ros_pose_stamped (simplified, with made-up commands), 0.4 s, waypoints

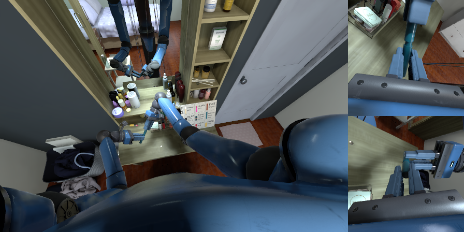R 475 100 187, -54 54 -65, -25 63 73, 16. L 436 145 146, 9 -79 -60, -84 -39 38, 16. Base. Camera 98 -13 893, 52 -10 -85, -19 -98 0
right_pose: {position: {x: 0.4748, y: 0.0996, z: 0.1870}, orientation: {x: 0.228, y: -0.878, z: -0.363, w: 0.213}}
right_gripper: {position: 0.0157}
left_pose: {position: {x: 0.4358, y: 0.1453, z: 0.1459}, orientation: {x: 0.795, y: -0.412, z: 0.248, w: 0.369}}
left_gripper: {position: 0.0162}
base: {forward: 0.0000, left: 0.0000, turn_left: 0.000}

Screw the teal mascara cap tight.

right_pose: {position: {x: 0.4733, y: 0.1010, z: 0.1855}, orientation: {x: 0.483, y: -0.769, z: -0.408, w: 0.097}}
right_gripper: {position: 0.0000}
left_pose: {position: {x: 0.4361, y: 0.1453, z: 0.1462}, orientation: {x: 0.795, y: -0.412, z: 0.249, w: 0.369}}
left_gripper: {position: 0.0000}
base: {forward: -0.0002, left: -0.0002, turn_left: 0.000}
